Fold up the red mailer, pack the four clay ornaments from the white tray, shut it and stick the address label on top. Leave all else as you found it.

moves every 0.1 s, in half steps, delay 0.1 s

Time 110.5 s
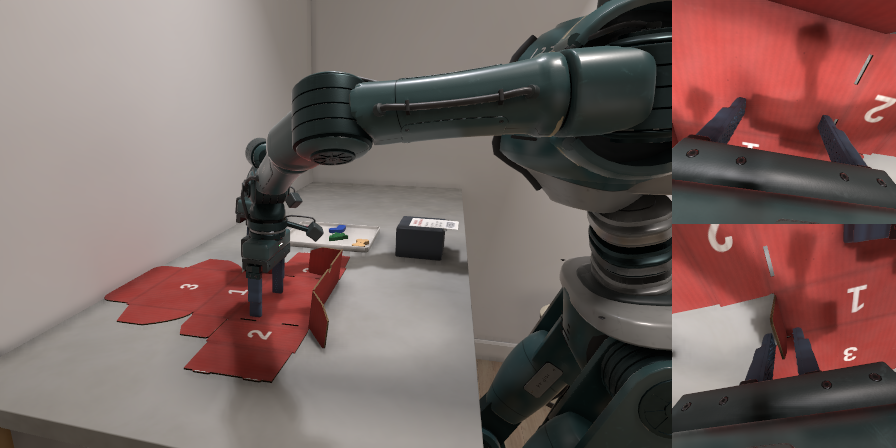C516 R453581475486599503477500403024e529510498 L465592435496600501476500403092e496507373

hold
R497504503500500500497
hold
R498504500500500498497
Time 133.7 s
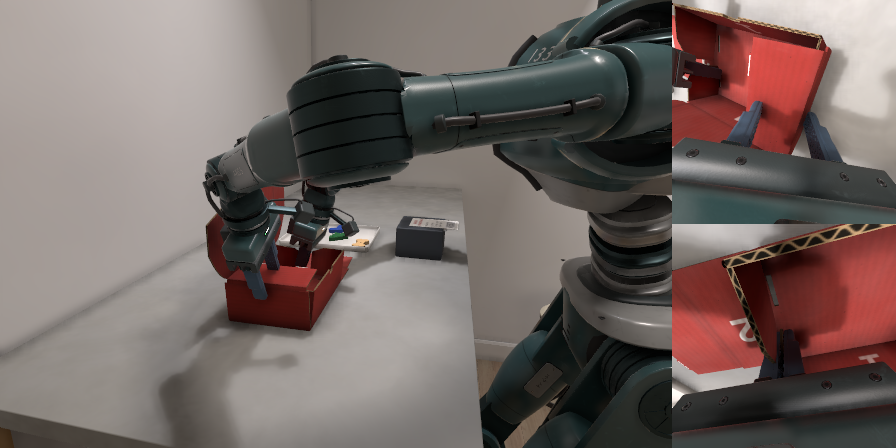C516 R477590469474596507476500403003e538508516 L469575420510590543478544413053e499506336

L494528501477500526500
L492530500483498533500
L490528500485496534500
L490526502487496536500
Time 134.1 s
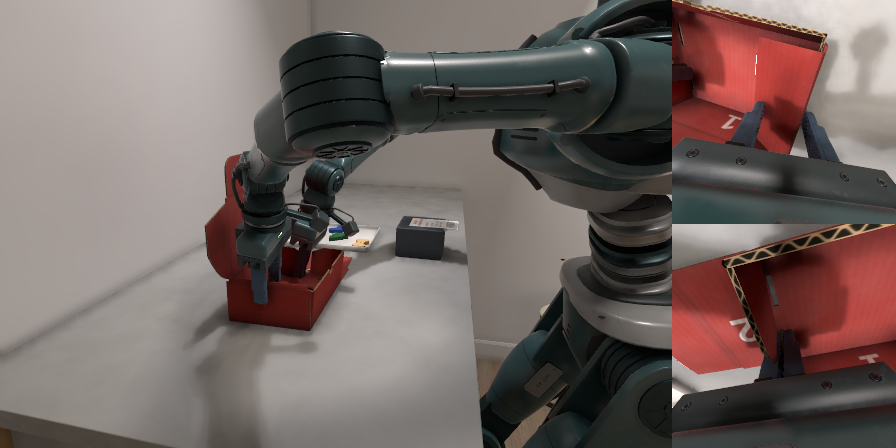C516 R477590469473596506476500403003e538508516 L468580421492597524473521406048e497501342

L488524503490494537500
L488520503492494537500
L486516503496494536500
L486512503498494535500
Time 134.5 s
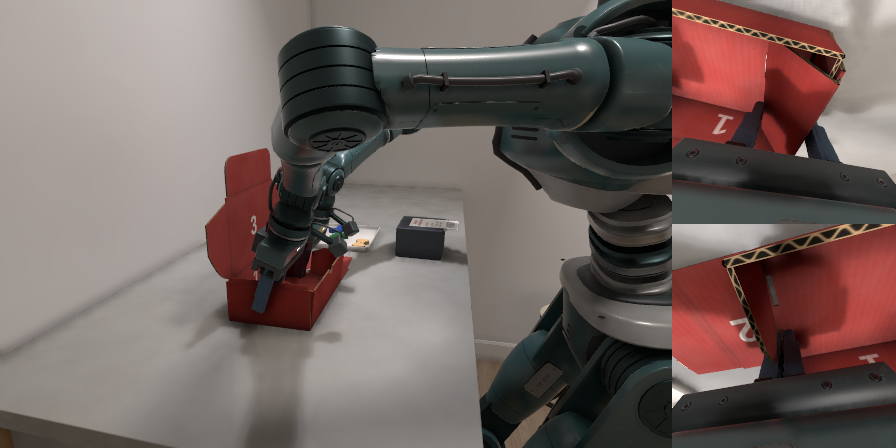C516 R477590469474596506476500403003e538508516 L467584421465592516473506404048e496500347

L486510501499496533486
L487504497500498520500
L490502490502498508475e501498494
L489500488
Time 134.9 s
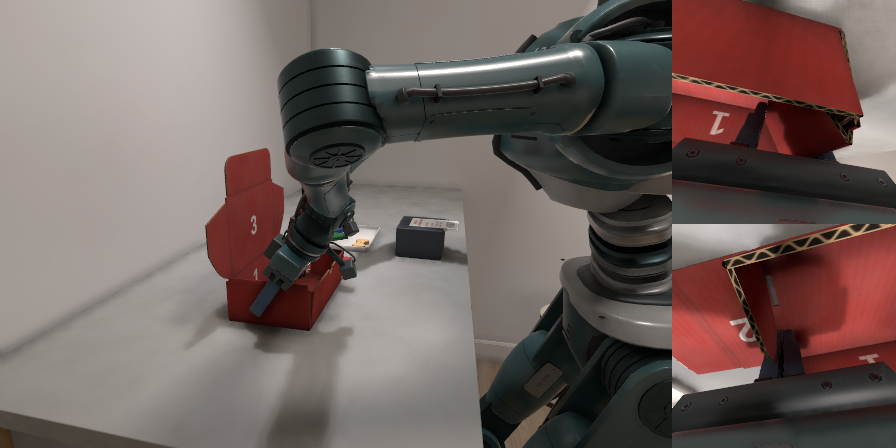C516 R477590469473596506476500403003e538508516 L465586421445582514476500403039e496504349

L492500490500500500490
L492500492500500500490
L492502490
hold
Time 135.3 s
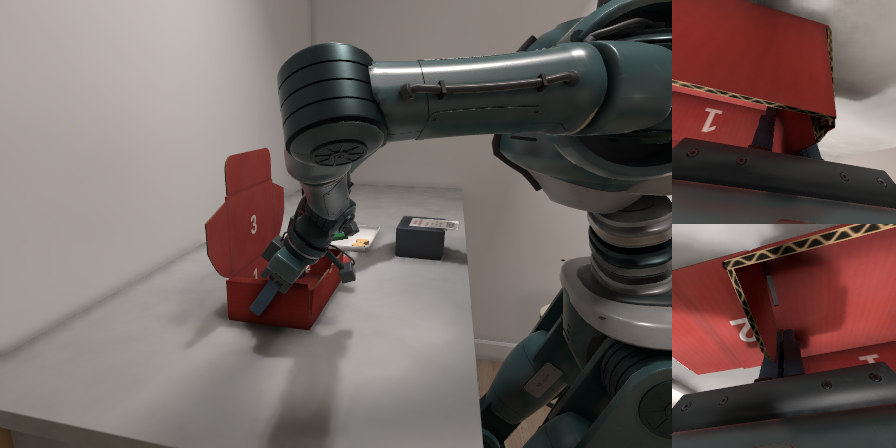C516 R477590469473596506476500403003e539508516 L464586419444582514476500403020e496503346

hold
L493502495498500498500
hold
hold
